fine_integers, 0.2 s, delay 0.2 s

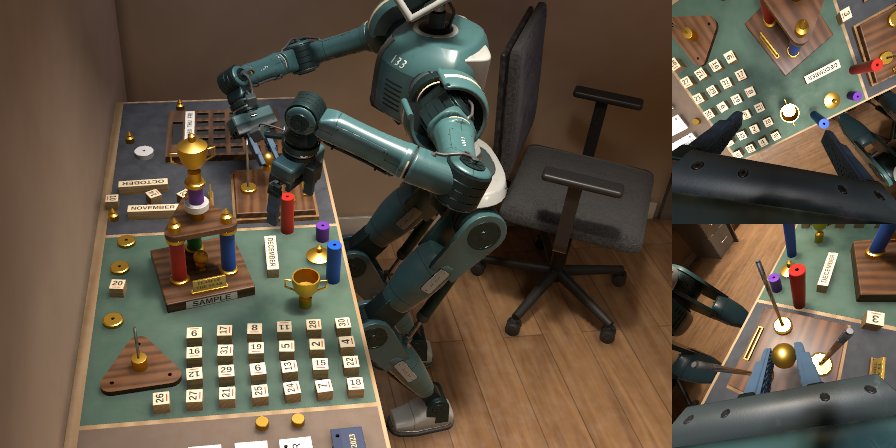R 408 -21 106, -35 61 -71, 87 50 -1, 29. L 393 407 276, 11 -9 -99, -65 -76 0, 110. Base. Camera 525 1690 1202, -14 -79 -60, -99 14 4
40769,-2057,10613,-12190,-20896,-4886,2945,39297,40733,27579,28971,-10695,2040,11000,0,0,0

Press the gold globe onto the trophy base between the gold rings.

39760,-311,8557,-12228,-20879,-4921,0,39291,40729,27582,28969,-10694,2042,11000,-4,-1,0
